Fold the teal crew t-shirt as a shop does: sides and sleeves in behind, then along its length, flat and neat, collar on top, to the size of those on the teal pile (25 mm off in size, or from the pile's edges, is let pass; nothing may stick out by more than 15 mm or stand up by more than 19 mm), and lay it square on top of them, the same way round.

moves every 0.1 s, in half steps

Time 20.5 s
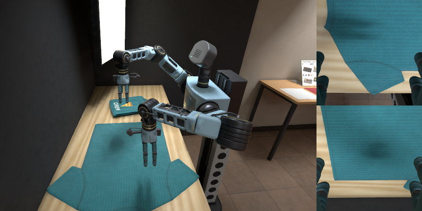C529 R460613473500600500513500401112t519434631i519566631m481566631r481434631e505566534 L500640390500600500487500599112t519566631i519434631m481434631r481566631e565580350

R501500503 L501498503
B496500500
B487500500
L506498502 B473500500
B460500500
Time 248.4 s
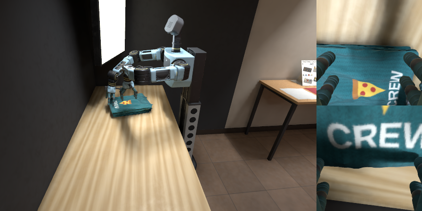C529 R410673573481598492537500407112t519434631i519566631m481566631r481434631e457596639 L454650545500600500407500462088t519552631i519448631m481448632r481552632e487584477

R572494525504500491500 L532498499t500504500i500496500m500496500r500504500
R577496527504500489500 L535498498
R580496526504500489500 L535500498t500504500i500496500m500496500r500504500e505496491
R582496527504500489500 L537500499m500497499e505494491
R584496527504500489500 L537498499t500503500i500496500m500496500r500503500e505494491
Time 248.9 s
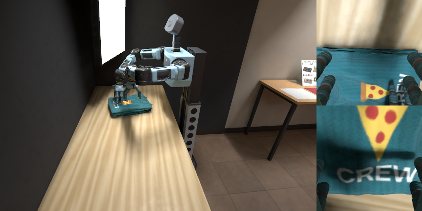C529 R427672579488599495537500407112t519434631i519566631m481566631r481434631e459594649 L461650545500600500407499462098t519557631i519443631m481443632r481557632e488583475

R586498528504500489500 L537498497m500497500e508498490
R586500528504500489500 L537500497t500503500i500496500m500497500r500503500e506500489
R584500527504500491500 L537500497e508500490
R582498527503500493500 L537498499t500503500i500497500m500497500r500504500
R580502526503500493500e515504529 L537500499
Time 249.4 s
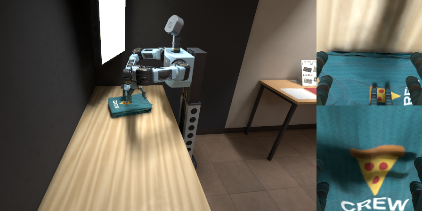C529 R445672585494600497537499407112t519434631i519566631m481566631r481434631e463594657 L469650545500600500407500462107t519562631i519438631m481439632r481562631e490582472

R578498525503500493500e512492524 L535498498t500503500i500497500m500497500r500503500
R574500524e512494519 L532500499i500498500
R571500523504500495500 L530500499t500502500i500498500m500497500r500502500
R565500520502500494500 L529498498
R559498518502500494500 L526498499t500502500i500498500r500502500
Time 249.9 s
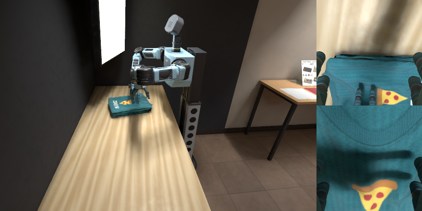C529 R460672590498600499537500407112t519434631i519566631m481566631r481434631e466593663 L476650544500600500407500462112t518565631i519435631m481435631r481565631e491581471

R552498515502500494500 L524500498
R546500513 L520500499
R531500508 L513500499
R516500504
hold
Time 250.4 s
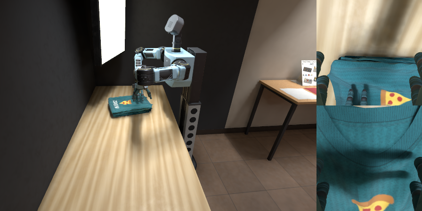C529 R467672593500600500537500407112t519434631i519566631m481566631r481434631e467594665 L479650544500600500407500462112t518566631i519434631m481434631r481566631e491582470

hold
hold
hold
L504500501
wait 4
R503500499 L502494501
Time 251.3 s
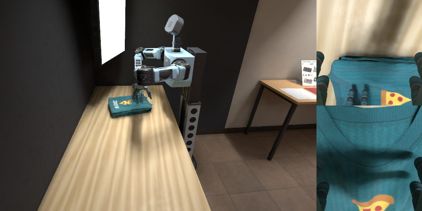C529 R467672593500600500537500407112t519434631i519566631m481566631r481434631e467594665 L479650545500600500407500462112t518566631i519434631m481434631r481566631e491582471

Re498490495 L502484501e501490498
Re497484492 L502474501e501478498
R502500501e497478490 L503464499e501466498
Re497478490 L503462499e501460498
Re497476490 L503458499e501458498
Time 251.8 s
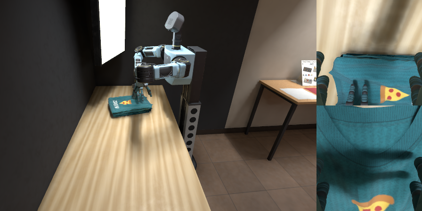C529 R467672593500600500537500407112t519434631i519566631m481566631r481434631e467590664 L479645545500600500407500462112t518566631i519434631m481434631r481566631e491577470

Re497478490 L502460501e500460500
Re498480493 L502464501500502500500e500466500
R502498501e500486494 L502474501e500476500
Le500486500
Re501498498 Le501496498
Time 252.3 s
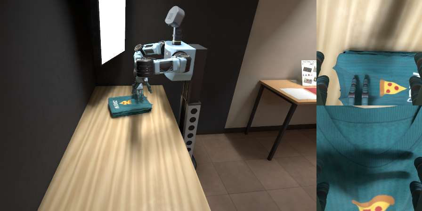C529 R467672593500600500537500407112t519434631i519566631m481566631r481434631e467587663 L479638545500600500407500463112t518566631i519434631m481434631r481566631e491570471

hold
hold
R503498499
hold
R504498500
R513498505
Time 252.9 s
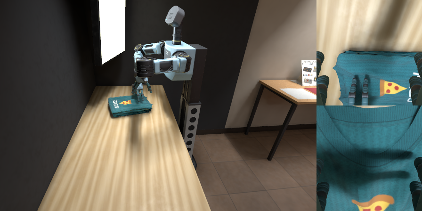C529 R467672593500600500537500407112t519434631i519566631m481566631r481434631e467586663 L479638545500600500407500463112t518566631i519434631m481434631r481566631e491570471

R526500510
R539500515
R549502517
R553504518
R555504519e522522521
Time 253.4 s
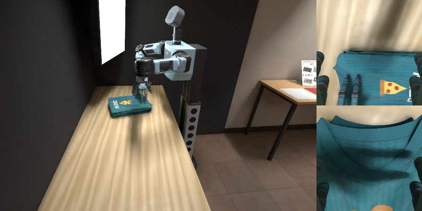C529 R475673596500600500537500407112t519434631i519566631m481566631r481434631e469588666 L479638545500600500407500463112t518566631i519434631m481434631r481566631e491570471

R556506521e529530526
R556508521e532534527
R552514520e528530521
R547520518e528530515
R541524516e527528514
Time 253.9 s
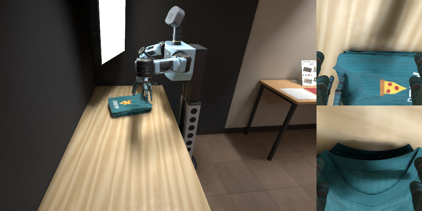C529 R486675600500600500537500407112t519434631i519566631m481566631r481434631e475594671 L479638545500600500407500463112t518566631i519434631m481434631r481566631e491570470

R534524513e524526511
R522516509
hold
hold
R503500499
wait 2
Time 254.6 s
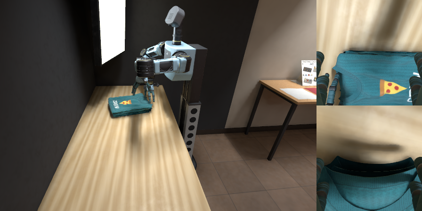C529 R491679602500600500537500407112t519434631i519566631m481566631r481434631e478598673 L479638545500600500407500463112t518566631i519434631m481434631r481566631e491570471

hold
R503502499
R502508501
R502514501501498498500
R502516501
R503518499
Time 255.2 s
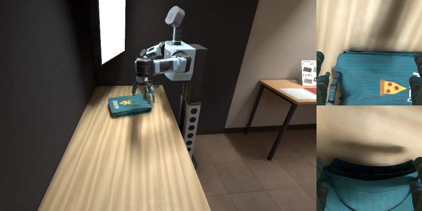C529 R491681602501600500538500407112t519434631i519566631m481566631r481434631e478598672 L479638545500600500407500463112t518566631i519434631m481434631r481566631e491570471

R502518501
hold
R503500499
hold
R501498498
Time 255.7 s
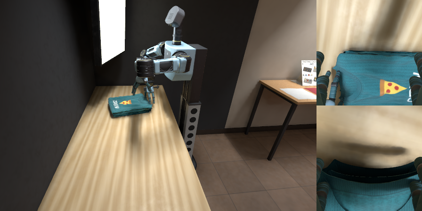C529 R491683602501600500538500407112t519434631i519566631m481566631r481434631e479599672 L479638545500600500407500463112t518566631i519434631m481434631r481566631e491570471

hold
R502502501
R502502501
R500504500
R497502497
R495502496
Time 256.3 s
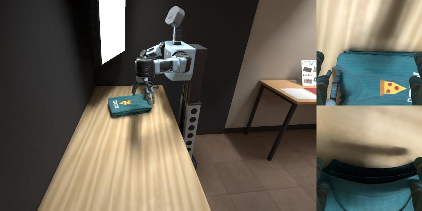C529 R490683602501600500538500407112t519434631i519566631m481566631r481434631e478600672 L479638545500600500407500463112t518566631i519434631m481434631r481566631e491570471

R495502496
R494502498r500500501
R494502498
R494500498r500500501
R495500496
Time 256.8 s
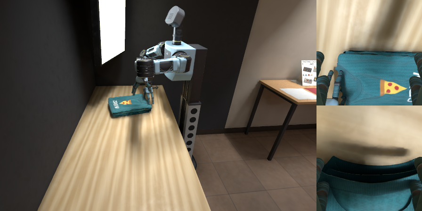C529 R489684601501600500538500407112t519434631i519566631m481566631r481434631e478600671 L479638545500600500407500463112t518566631i519434631m481434631r481566631e491570471

R495500496
R497502497
hold
hold
Rm500500501
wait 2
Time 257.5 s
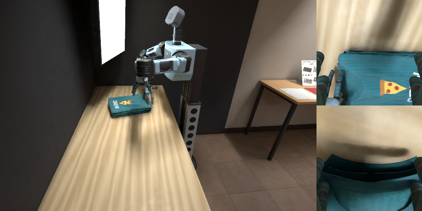C529 R488684601501600500538500407112t519434631i519566631m481566631r481434631e478600671 L479638545500600500407500463112t518566631i519434631m481434631r481566631e491570471

R500492500501500503500r500501500
R500482500
R500470500
R498460499
R489450496500502500500m500500499
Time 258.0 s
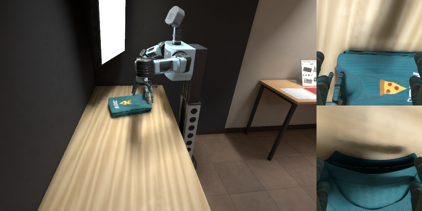C529 R488680601500600500538501407112t519434631i519566631m481566632r481435631e478598672 L479638545500600500407500463112t518566631i519434631m481434631r481566631e491570471

R480442490
R471440487
R469444486r500499500
R471454487e484476492
R478468490
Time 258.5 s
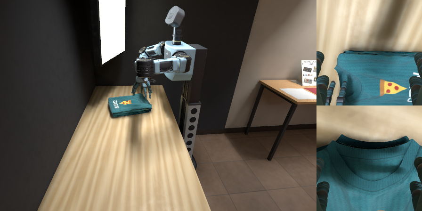C529 R482668599500600500537500407112t519434631i519566631m481566631r481434631e476593672 L479638545500600500407500463112t518566631i519434631m481434631r481566631e491570471

R488482493
hold
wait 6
R503500499
hold
hold
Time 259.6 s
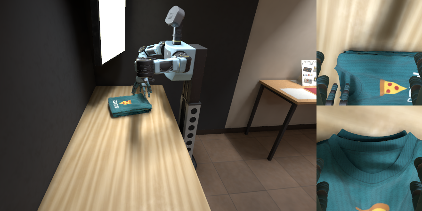C529 R480666598500600500537500407112t519434631i519566631m481566631r481434631e475592671 L479638545500600500407500463112t518566631i519434631m481434631r481566631e491570471

R498494499500492500500 L501498498t500499500i500501500r500499500
R494488500500486500500 L498496499m500501500
R489484500500480500500 Lt500496501i500507502m500507502r500493502
R487482501500478500500 L497496501t500498500i500502500m500502500r500498500
R487480501500476500500 L496494500t500496501i500506502m500506502r500494502
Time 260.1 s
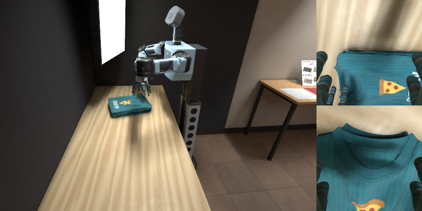C529 R478663598500600500548500412112t519434631i519566631m481566631r481434631e474590672 L478637545500600500407500463109t518563632i519438632m481438632r481562632e491570471

R486476503500474500500 L496494500t500499499i500500499m500500499r500500499
R486476503500470500500 L496494500t500497501i500505501m500505501r500495501
R483476504500468500500 L496494500t500500499i500500498m500499498r500500498
R481474504500466500500 L496494500t500496501i500506501m500505501r500495501
R481474506500466500500 L494494500t500499499i500499499m500499499r500501499
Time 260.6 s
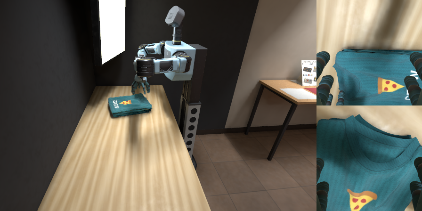C529 R474658599500600500567500426112t519434631i519566631m481566631r481434631e474587673 L476636545500600500407500463101t519560632i519442632m481441632r481558632e491569471

R481474506500464500500 L494494500t500496501i500506501m500506501r500494501
R481476506500464500500 L494492500t500500499i500499499m500500499r500501499
R478476507500462500500e500480504 L494492500t500497501i500506501m500505501r500495501
R477476509499462502500e502474507 L494492500t500500499i500499499m500499499r500501499
R477474509499462502500e502476505 L494492500t500496501i500506501m500505501r500494501
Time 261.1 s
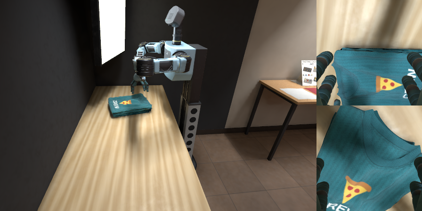C529 R469652600500600500585500448112t519434631i519566631m481566631r481434631e475582675 L474635545500600500407500463096t519557632i519445632m481444632r481556632e491569471

R479476509500462500500e504484506 L494492500502498501500t500499499i500499499m500499499r500500499
R477476510502460501500 L494492500t500496501i500506501m500506501r500494501
R478478513502460501500 L494494500t500499499i500499499m500500499r500501499
R478478513500460500500 L494494500500500500500t500497500i500506500m500505500r500494500
R478478513500462500500 L493494502t500499499i500499499m500499499r500501499
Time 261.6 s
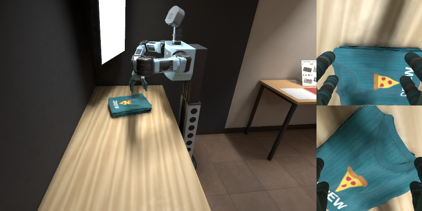C529 R463647603500600500597500476112t519434631i519566631m481566631r481434631e476579677 L472633545500600500407500462088t519553632i519449632m481448632r481551632e491568471

R477478515500462500500 L495492502t500496500i500506500m500505500r500494500
R477480515500462500500 L496492500t500499499i500498499m500499499r500501499
R479480516500464500500 L494492500t500497500i500504500m500504500r500496500
R479482516499464502500 L494494500t500500499i500499500m500498500r500502500
R479484516501466503500 L494494500m500499499r500501499
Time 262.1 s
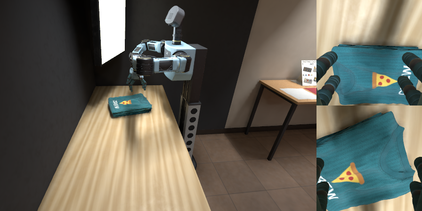C529 R458643606500600499600500504112t519434631i519566631m481566631r481434631e479577679 L471632545500600500407500462083t519550631i519451632m481450632r481550632e490568472

R481484516502466501500 L496494500t500499500i500500499r500501499
R482486514502468501500 L496494500t500500501i500500499m500501499
R482486514500472500500 L496494500t500498501i500499500m500499500
R484488513500474500500 L496494499t500499500i500501500m500502500r500499500
R486490514500476500500 L498494499t500500499r500498500
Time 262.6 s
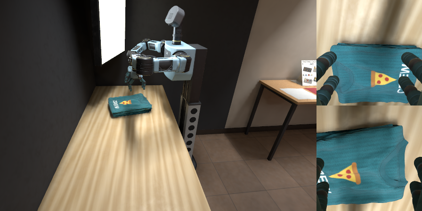C529 R453640610500600500596500527112t519434631i519566631m481566631r481434631e480576681 L469631546500600500407500462082t519549631i519450631m481449631r481550631e490567472

R487490512500478500500 L498496499t500497500i500508501m500508501r500493501
R490492509500480500500 L498496499t500499500i500501500m500501500r500499500
R493494506
Lt500501500
Lm500499500
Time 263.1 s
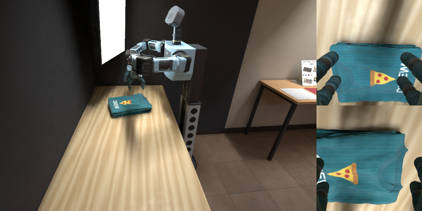C529 R451639612500600500593500537112t519434631i519566631m481566631r481434631e481575681 L468630546500600500407500462080t519549631i519452631m481451631r481548631e490567472

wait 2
R500508494t500501500i500499500m500499500r500501500
R496516488m500498501
R492526482t500505502i500493503m500492503r500507502
R490530477499498502500t500503500i500497500m500497500r500504499e476506478
R487534473t500506501i500492502m500492502r500507502e474506477
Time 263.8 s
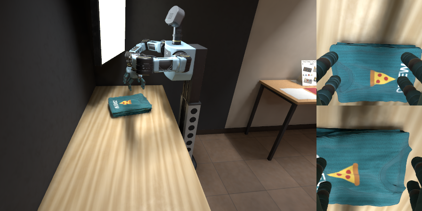C529 R450643609501600500593500537108t519438632i519562632m481561632r481438632e479576679 L468630546500600500407500462080t519549631i519452631m481451631r481548631e490567472

R487536473t500502500i500499499m500499499r500501499e472508472
R487540473t500503501i500496501m500496501r500505501
R485542473t500509502i500487502m500487502r500514502
R483544470t500500499i500501500m500501500r500499500
R485548471t500505500i500492501m500492501r500507501
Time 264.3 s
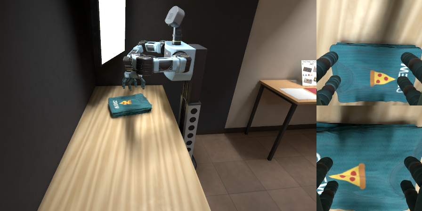C529 R446652603500600500593500538092t519445633i519553634m481553634r481447634e473579673 L469630546500600500407500462080t519549631i519452631m481451631r481548631e490567472

R486548469t500499498i500503497m500503497r500497497
R486548469t500501500i500499499m500499499r500502499
R486546469t500509501i500488501m500488501r500513501
R485546471t500501500i500501499m500501499r500499499
R487546473t500504500i500495500m500495500r500505500
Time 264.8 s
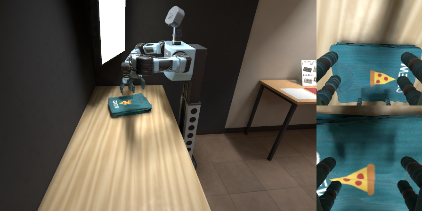C529 R442663596500600500592500538082t519450633i519548633m481548633r481453633e468584665 L469630546500600500407500462080t519549631i519452631m481451631r481548631e490567472

R490544477t500498499i500504498m500504498r500495498
R492542482t500503500i500496500m500496500r500504500
R496538488t500497499i500504499m500504499r500497499
R497536492t500504500i500493500m500493500r500507500
R500530496t500498499i500503499m500503499r500497499
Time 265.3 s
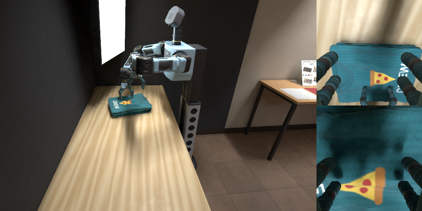C529 R440673593500600500593500538085t519449632i519550632m481549632r481451632e465589659 L469630545500600500407500462080t519549631i519452631m481451631r481548631e490567472

R499520497m500503499
Rr500495499
Rt500499500
hold
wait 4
R502496501
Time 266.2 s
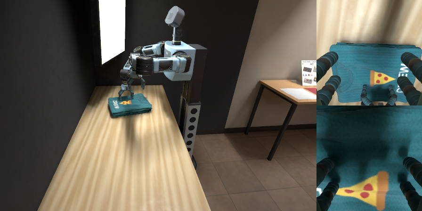C529 R440675592500600500593500538088t519448631i519552631m481552631r481448631e465590658 L469630545500600500407500462080t519549631i519452631m481451631r481548631e490567472

hold
hold
R503500499
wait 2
R502506501502502501500
R502514501
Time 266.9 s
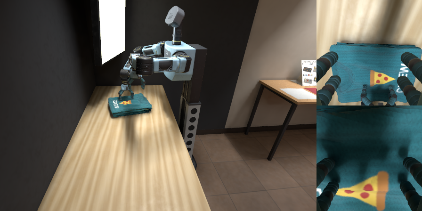C529 R440676592500600500593500538088t519448631i519552631m481552631r481448631e465590658 L469630546500600500407500462080t519549631i519452631m481451631r481548631e490567472

R502520501
R503520499
R503520499
R503516499
R503512499
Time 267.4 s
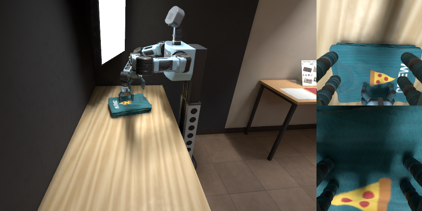C529 R440680592500600500593500537088t519448631i519552631m481552631r481448631e465593657 L469630545500600500407500462080t519549631i519452631m481451631r481548631e490567472

hold
hold
hold
R502500501
hold
R502502501r500499500
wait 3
